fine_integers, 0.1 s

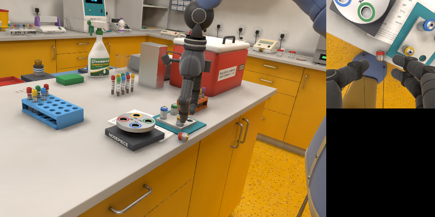R 510 -57 96, -1 0 -100, 17 -98 0, 44, tips 0 -34 177, 15 32 178, -15 33 178. Base. Camera 298 658 380, 34 -87 -36, -91 -40 10
50984,-5673,9601,31293,2755,-129,4382,0,-3383,17696,1517,3235,17829,-1517,3262,17796,0,0,0

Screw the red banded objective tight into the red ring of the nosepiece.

51062,-5647,9470,31164,3106,-472,4408,0,-3396,17693,1517,3178,17808,-1517,3276,17789,-7,-4,2
